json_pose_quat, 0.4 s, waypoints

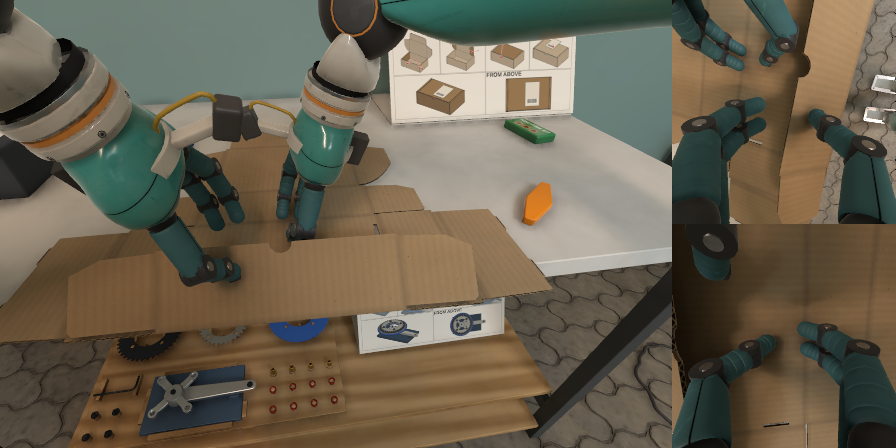R 504 -4 799, 11 31 -94, 99 0 12, 23, tips 0 -17 142, 12 21 146, -12 24 146. L 439 61 840, 31 -29 -90, -95 -10 -30, 43, tips 0 34 148, 12 -26 146, -12 -26 146. Base. Head -8 39. Camera 192 -12 1045, 77 -11 -63, -14 -99 0
{"right": {"position": [0.504, -0.004, 0.799], "rotation": [0.069, -0.691, -0.703, -0.152], "gripper": 0.023, "thumb": [0.000, -0.017, 0.142], "index": [0.012, 0.021, 0.146], "middle": [-0.012, 0.024, 0.146]}, "left": {"position": [0.439, 0.061, 0.840], "rotation": [0.001, -0.710, 0.669, -0.220], "gripper": 0.043, "thumb": [0.000, 0.034, 0.148], "index": [0.012, -0.026, 0.146], "middle": [-0.012, -0.026, 0.146]}, "base": [0.000, 0.000, 0.000], "head": [-0.142, 0.679]}

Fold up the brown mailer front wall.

{"right": {"position": [0.502, -0.006, 0.790], "rotation": [0.071, -0.692, -0.704, -0.147], "gripper": 0.024, "thumb": [0.000, -0.022, 0.145], "index": [0.012, 0.020, 0.146], "middle": [-0.012, 0.019, 0.146]}, "left": {"position": [0.415, 0.061, 0.848], "rotation": [0.005, -0.709, 0.669, -0.221], "gripper": 0.018, "thumb": [0.000, 0.015, 0.142], "index": [0.012, -0.017, 0.144], "middle": [-0.012, -0.016, 0.144]}}
